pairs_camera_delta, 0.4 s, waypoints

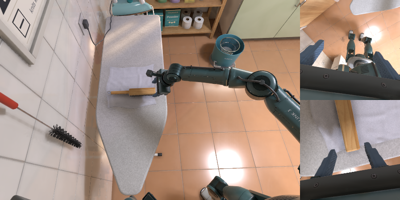R 25 -58 923, -37 25 89, -3 -97 26, 62. L -40 196 259, 2 44 90, 68 -66 31, 110. Camera 1753, -2 -45 -90

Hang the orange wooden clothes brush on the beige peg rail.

R: position x=-14 y=+8 z=+50 rotation rx=+0.0 ry=-0.9 rz=+0.0 | L: position x=+0 y=+0 z=+0
